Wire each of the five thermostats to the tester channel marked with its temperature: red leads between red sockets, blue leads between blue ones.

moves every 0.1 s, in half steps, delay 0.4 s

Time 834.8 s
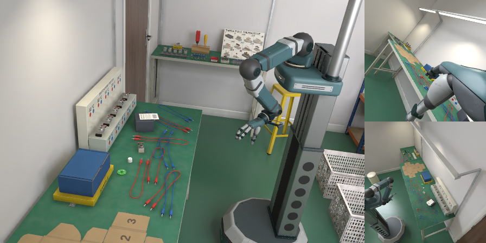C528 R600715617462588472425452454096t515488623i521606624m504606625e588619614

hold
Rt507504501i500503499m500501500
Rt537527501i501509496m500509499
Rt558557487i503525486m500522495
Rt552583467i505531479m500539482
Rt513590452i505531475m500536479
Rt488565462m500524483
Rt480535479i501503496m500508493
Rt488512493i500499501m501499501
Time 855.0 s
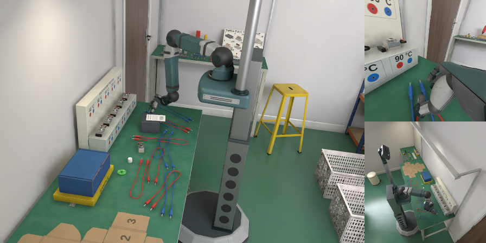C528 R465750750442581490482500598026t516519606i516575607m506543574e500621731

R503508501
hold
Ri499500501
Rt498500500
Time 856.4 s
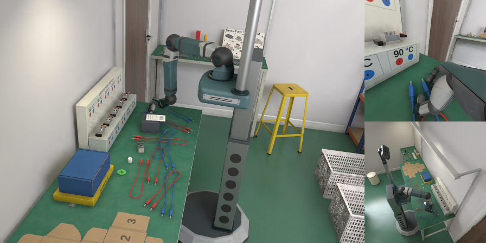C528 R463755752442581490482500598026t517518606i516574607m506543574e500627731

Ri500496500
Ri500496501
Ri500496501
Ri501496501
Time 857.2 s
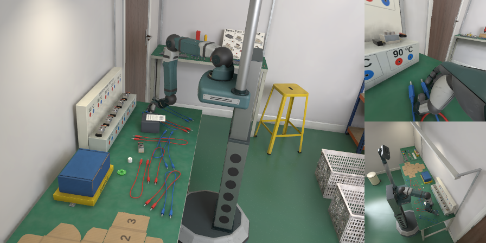C528 R463755752442581490482500598019t517520606i518565608m506543574e500627731

Rt499504500i500495498m500500499
Rt500511498i502491495m500500497
Rt501516496i503486492
Rt500515495i502488493m500500497
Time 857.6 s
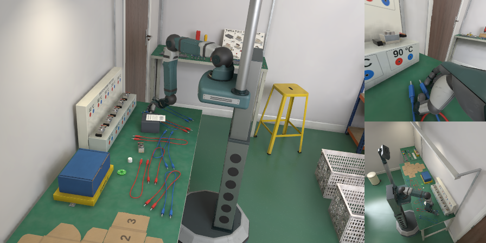C528 R463755752442581490482500598016t517521606i519560608m506543574e500627731

R501498502t501513496i502489496m500500497
R501492502t500513496i502489496m500500497
R500484500t500510496m500500497
R502476499t500506496i502490494m500500497
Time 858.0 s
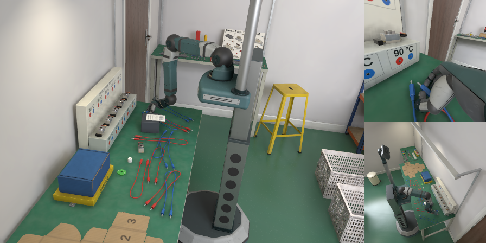C528 R463756752442581489482500598005t518528605i520552604m506543571e500627731

R500472500t500504496i503488492m500500497
R500470500t499500498i502491494m500500497
R500476500m500500497
Rt499502498i502489493m500501498
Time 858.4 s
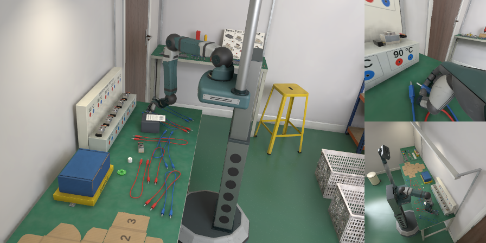C528 R463754752442581489482500598001t518533606i519554608m506544568e500625731

Rt500506497
Rt500508496i502488492m500501499
Rt500509495i501487491
Rt501510493i502485489
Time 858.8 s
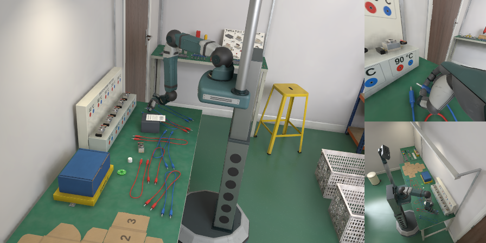C528 R463749752442581490482500598002t518532606i519553608m507544564e500620731

hold
Ri502486490
Rt501509494i503486490
hold
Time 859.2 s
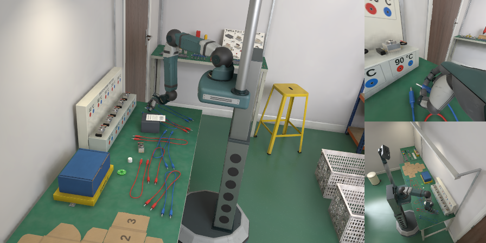C528 R463748752442581490482500598001t518533607i520553608m507545563e500620731

hold
hold
hold
hold
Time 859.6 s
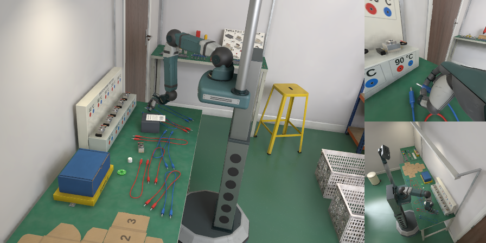C528 R463748752442581490482500598001t518533606i519554608m507545563e500620731

R500502500
R500514500
R500528500
R500534500
R500534500
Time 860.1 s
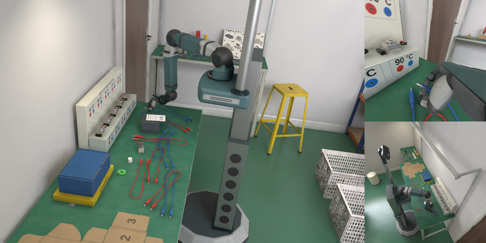C528 R463748752442581490482500598001t518533606i519554608m507545563e500620731

R500522500
hold
hold
hold
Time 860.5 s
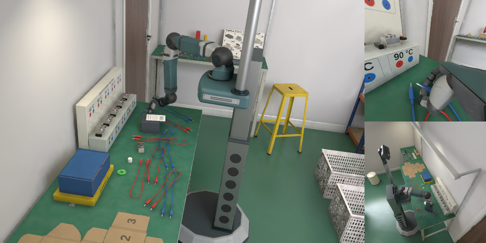C528 R463754752442581490482500598001t518533606i519554608m507545563e500624731

Rt500508495
Rt500504499i501493496
Rt500499500i500499500
Rt500497500i500502500
Rt500495501i500504500
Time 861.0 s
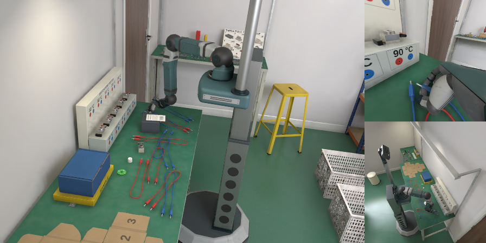C528 R463755752442581490482500598001t519533606i519554608m507545563e500627731

Rt499494501i499510500m500499503
Rt499494501i499511500m500499506
Rt498494500i499510500
Ri499506500m500500506
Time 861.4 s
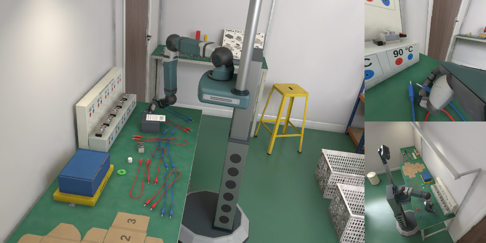C528 R463755752442581490482500598004t519531607i519555608m507545563e500627731

R506504499t498501500i499502500m500500507
R514502500500502500500t499507498i500493498m500500504
R523502502500504500500t500513495i502487495m500500499
R524502504500504500500t501515493i503485493
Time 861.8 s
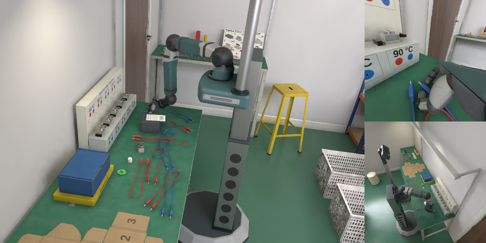C528 R463755752442581490482500598014t519526606i518566607m507544568e500627731

R518502503t501512495i502489495m500500497
Rt501506499i501495499m500500497
Rt500501501i500498501m500500497
Rt499498502i499500502m500500497
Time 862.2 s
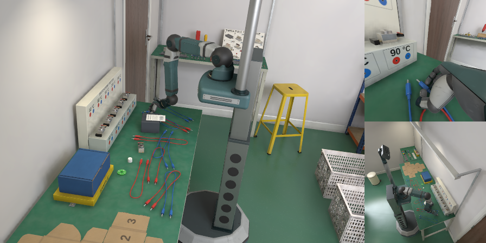C528 R466756752442581491484500599003t518533604i519559605m507544571e501627732

Rt499499501m500500497
Ri500499501m500500497
Rt499503500i500497500m500500499
Rt500507497i501493497m500500501
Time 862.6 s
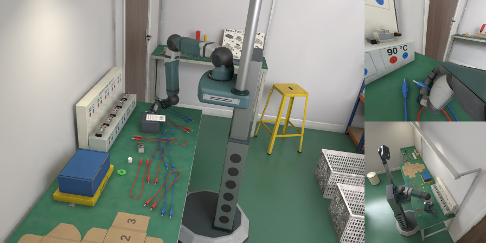C528 R467756753442581491485500599001t519535604i519558606m507544568e502627732

Rt501513494i502488494m500500501
Rt501515492i503487493m500501499
R499500498m500501498
R499494498i503487493m500501498
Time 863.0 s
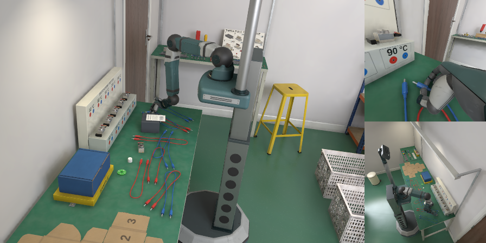C528 R467755753442581491485500599002t518534606i518558607m507544565e502627732

R500488500t501514493m500500498
R500478500t501510495i502491495m500500498
R500472500t500506497i501494497
R498470501
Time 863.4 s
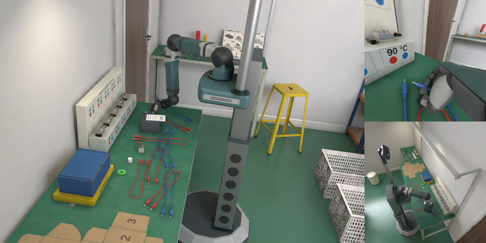C528 R467755753442581491485500599001t518535605i518557607m507545564e502627732

R500474500
hold
hold
hold
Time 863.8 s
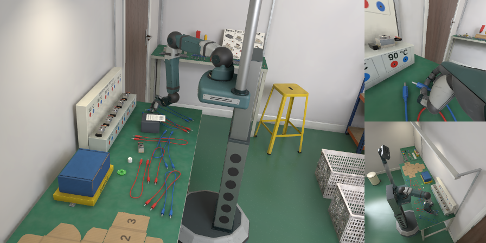C528 R468751753442581491485500599001t518535606i518557607m507545562e502623732

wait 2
R498480501
R498460501498500501500t501510495i502491495m500500501
R500442500498502501500t501512494i502489494
R500434500497502502500t501513493i502488493
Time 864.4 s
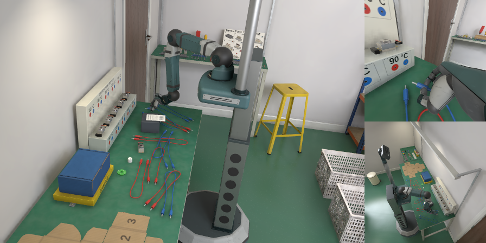C528 R468748753442581491485500599001t518535606i518557607m507545562e502620732

R499418503497504502500
R499402503495504503500
R498388504496506505500t503515492i497487492
R499382506494508506500t504518489i495486490
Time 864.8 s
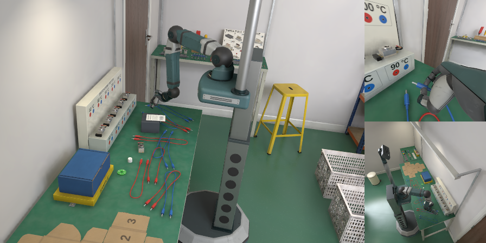C528 R467741753442581491485500599001t518535606i518557607m507545563e502613732

R499378506494508506500t506520487i497483488
R499376506493508507500t505522485i503480485
R498376504493508507500t505524483i504478483m500500499
R498376504493508507500t505526481i505476481
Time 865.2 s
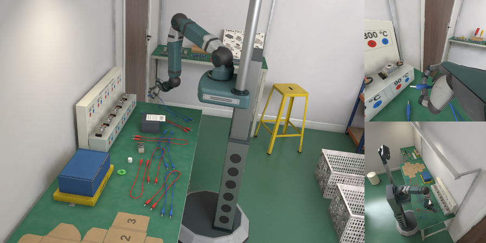C528 R467722753439579491489502599000t516536606i525556608m507545563e507594728

R499378506493508507500
R499378506493510507500
R499376506493508507500t504524482i505477482
R499378506493508507500t504521486i504480486m500501499
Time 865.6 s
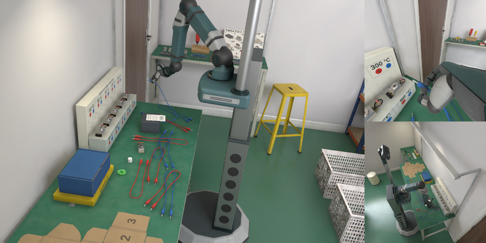C528 R467697755435576492495507600000t518536606i519557608m507545563e517571719

R499376506493508507500t504517489i504483489m500501498
R498376504493508507500t503514492i503487492
R498376504494508506500t503512493i503488493
R499376503494506506500m500500501
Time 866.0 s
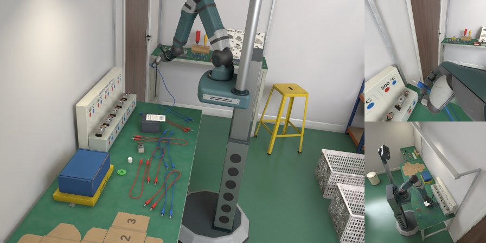C528 R467671756431572492501512599000t518537606i519557608m507545562e532553704

R498376501496506505500
R500378500496506505500t502515491i503486491
R498386501t503518489i504484489m500499501
R498396501497502502500t503521487i504481487
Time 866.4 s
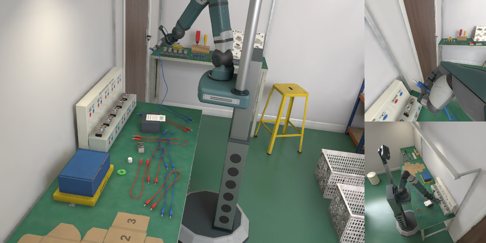C528 R467646757427568493506517598000t518536606i518557608m507546560e548544689

R497414499t503523484i505479484
R499434498t504525482i506477482
R499462498t504526480i506476481
R498486501
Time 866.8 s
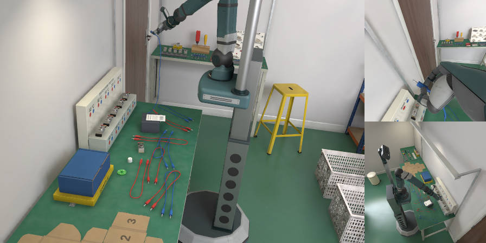C528 R467621757425566494509520598000t519536606i519557608m507546562e561541677

hold
hold
hold
hold
